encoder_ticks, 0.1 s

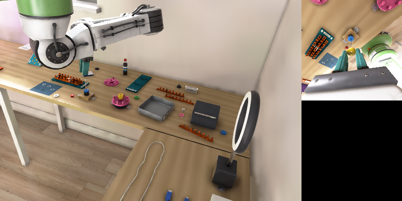R joints 17 97 -102 135 93 -71 -49, 603 264 156, -15 3 -99, -26 -97 0, 27. Torso joints 386. Base. Camera 7 -635 684, 66 51 -55, 64 -76 7
2239,3154,883,3583,3110,1245,1488,27,386,0,0,2048

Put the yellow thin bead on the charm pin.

2237,3143,869,3580,3092,1249,1489,0,386,0,0,2048
